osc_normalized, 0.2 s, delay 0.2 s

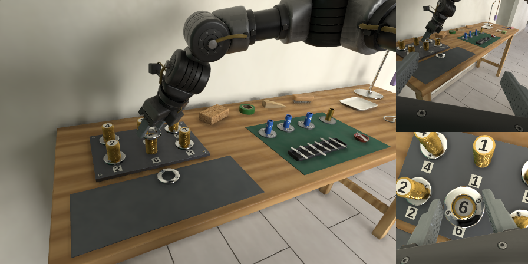R 651 -494 80, 53 -15 -83, -27 -96 0, 54. L 547 79 242, -17 -98 -7, -98 18 -11, 110. Camera 369 -23 394, 26 -82 -51, -94 -34 6

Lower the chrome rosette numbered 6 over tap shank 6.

[0.003, -0.004, -0.029, 0.000, 0.000, 0.000, 0.19, 0.000, 0.000, 0.000, 0.000, 0.000, 0.000, -1.00]
